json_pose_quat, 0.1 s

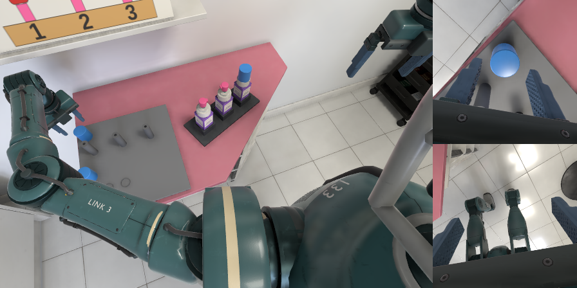R 392 -140 357, 0 0 -100, 0 -100 0, 110. L 434 690 94, 8 9 -99, 77 -63 1, 56. Base. Camera 54 235 705, 44 -2 -90, -4 -100 1
{"right": {"position": [0.392, -0.140, 0.357], "rotation": [0.000, -1.000, 0.000, 0.000], "gripper": 0.110}, "left": {"position": [0.434, 0.690, 0.094], "rotation": [0.022, -0.902, -0.427, -0.055], "gripper": 0.056}, "base": [0.000, 0.000, 0.000]}

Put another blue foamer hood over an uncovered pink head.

{"left": {"position": [0.435, 0.689, 0.082]}}
